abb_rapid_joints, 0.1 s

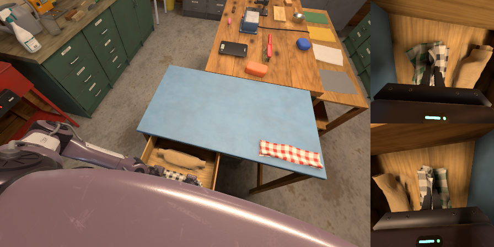R joints 1 12 -72 79 14 -64 -31, 247 30 768, 19 0 -98, -98 0 -19, 3. L joints 33 47 -109 96 -11 -45 21, 247 194 766, 20 0 -98, 98 0 20, 9. Torso joints 923. Base. Camera 119 20 1619, 50 14 -86, 27 -96 0
T_ROB_R: MoveAbsJ [0.5,12.0,-72.0,78.8,14.5,-63.5,-30.7], vmax, fine, tool0;
T_ROB_R: g_MoveTo 3.0;
T_ROB_L: MoveAbsJ [33.5,47.4,-109.1,96.0,-10.7,-44.7,20.7], vmax, fine, tool0;
T_ROB_L: g_MoveTo 9.0;
Set_torso [923.0];
Set_base [0.0,0.0,0.0];

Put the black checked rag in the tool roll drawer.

T_ROB_R: MoveAbsJ [-0.9,10.8,-68.4,77.7,10.9,-63.9,-31.1], vmax, fine, tool0;
T_ROB_R: g_MoveTo 4.8;
T_ROB_L: MoveAbsJ [33.1,47.0,-107.3,94.8,-15.3,-42.8,22.7], vmax, fine, tool0;
T_ROB_L: g_MoveTo 5.4;
Set_base [-0.2,0.1,0.0];
